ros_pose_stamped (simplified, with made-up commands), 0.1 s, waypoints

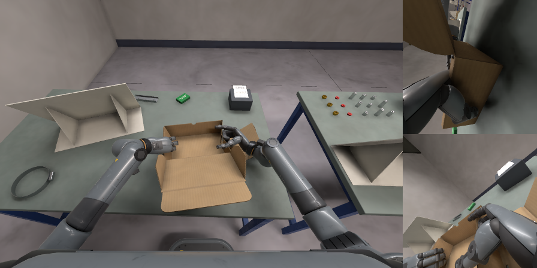R 561 -79 80, 1 99 -11, 100 -2 -5, 60, tips 15 -7 122, 28 96 126, 6 43 74, -13 40 66. L 541 153 32, 62 -2 -78, -8 99 -9, 21, tips 16 -25 124, 25 -62 124, 6 -63 124, -14 -59 121. Base. Head 0 52. Camera 122 -1 660, 62 0 -79, 0 -100 0
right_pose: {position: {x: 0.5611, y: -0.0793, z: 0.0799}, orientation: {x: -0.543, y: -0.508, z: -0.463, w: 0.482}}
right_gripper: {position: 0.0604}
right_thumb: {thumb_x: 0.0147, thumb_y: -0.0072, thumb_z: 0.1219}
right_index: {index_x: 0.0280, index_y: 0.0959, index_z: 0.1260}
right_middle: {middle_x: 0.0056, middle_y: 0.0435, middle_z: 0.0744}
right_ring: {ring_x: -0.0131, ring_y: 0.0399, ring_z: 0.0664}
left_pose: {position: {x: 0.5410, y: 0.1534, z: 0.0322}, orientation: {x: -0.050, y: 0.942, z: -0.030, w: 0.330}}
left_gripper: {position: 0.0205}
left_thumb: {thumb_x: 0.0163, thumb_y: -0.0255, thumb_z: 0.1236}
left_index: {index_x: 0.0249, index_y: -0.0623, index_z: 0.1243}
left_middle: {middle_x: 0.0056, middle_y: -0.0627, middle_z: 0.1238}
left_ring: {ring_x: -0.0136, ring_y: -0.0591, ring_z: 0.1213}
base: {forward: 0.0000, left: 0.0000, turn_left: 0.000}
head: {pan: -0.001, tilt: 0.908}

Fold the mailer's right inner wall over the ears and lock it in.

right_pose: {position: {x: 0.5615, y: -0.0791, z: 0.0754}, orientation: {x: -0.541, y: -0.507, z: -0.466, w: 0.483}}
right_gripper: {position: 0.0603}
right_thumb: {thumb_x: 0.0149, thumb_y: -0.0077, thumb_z: 0.1220}
right_index: {index_x: 0.0280, index_y: 0.0947, index_z: 0.1265}
right_middle: {middle_x: 0.0056, middle_y: 0.0443, middle_z: 0.0745}
right_ring: {ring_x: -0.0132, ring_y: 0.0399, ring_z: 0.0665}
left_pose: {position: {x: 0.5405, y: 0.1526, z: 0.0152}, orientation: {x: -0.039, y: 0.941, z: -0.049, w: 0.332}}
left_gripper: {position: 0.0093}
left_thumb: {thumb_x: 0.0168, thumb_y: -0.0284, thumb_z: 0.1231}
left_index: {index_x: 0.0248, index_y: -0.0626, index_z: 0.1243}
left_middle: {middle_x: 0.0056, middle_y: -0.0626, middle_z: 0.1239}
left_ring: {ring_x: -0.0139, ring_y: -0.0594, ring_z: 0.1213}
head: {pan: -0.004, tilt: 0.907}
